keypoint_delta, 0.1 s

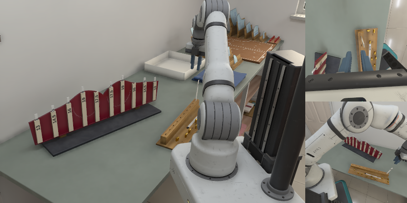R 240 535 1437, -1 100 1, 89 1 -46, 22. Base. Camera 768, 2 46 89, 100 -4 0

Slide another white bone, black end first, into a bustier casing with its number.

R505510497501500499501500499 B500500500
